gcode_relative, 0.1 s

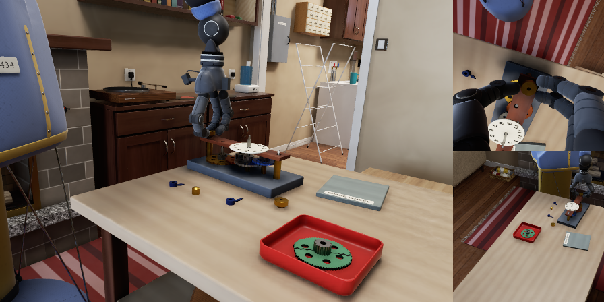R 660 41 85, 0 1 -100, 31 95 0, 26, tips 0 -26 158, 15 22 160, -15 23 159. Camera 845 -822 278, -15 95 -26, 98 17 4

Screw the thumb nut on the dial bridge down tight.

G91 G1 X0.5 Y-0.6 Z0.1 A-0.3 B0.4 C10.4 S27.3
M100 (middle) 0.0 0.9 1.1
